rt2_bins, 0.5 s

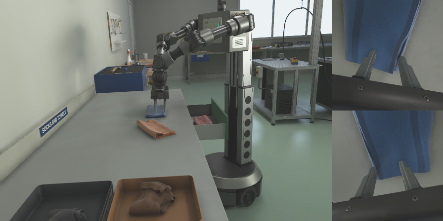R 559 -15 863, 5 -2 -100, 89 -46 5, 45. L 637 138 862, 4 -3 -100, -89 46 -5, 45. Base. Camera 1346 1633 1321, -43 -86 -27, -89 46 -5

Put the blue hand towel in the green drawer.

0 129 127 128 128 128 128 150 128 128 128 128 128 128 150 128 128 128
